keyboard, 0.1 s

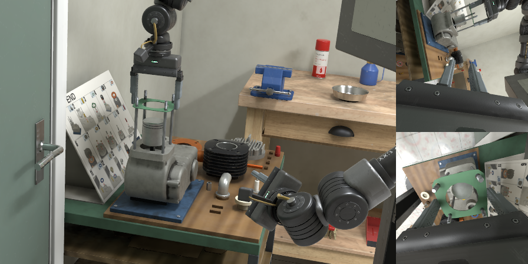R -72 445 1602, 1 100 0, -98 1 21, 100. L 153 511 1263, -35 9 93, 47 -84 26, 30. Base. Camera 1542, 2 31 95, 100 -8 0

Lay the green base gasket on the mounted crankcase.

R> f13 x10
